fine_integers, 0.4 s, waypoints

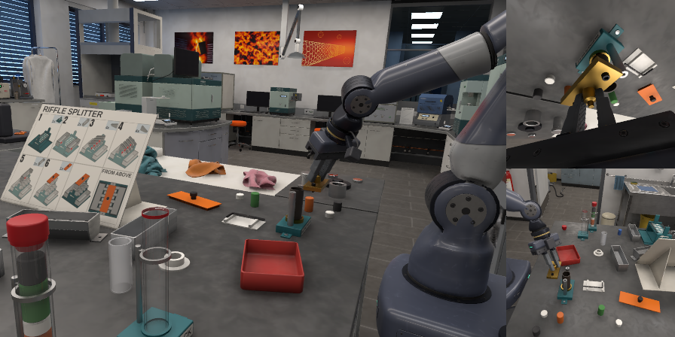R 361 -33 144, 41 -28 -87, 56 83 0, 17. Base. Camera 126 781 341, 44 -87 -22, -89 -46 5
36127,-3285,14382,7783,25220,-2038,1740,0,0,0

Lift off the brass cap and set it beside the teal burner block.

32047,-3458,7512,7811,25237,-2046,0,-11,-4,-1
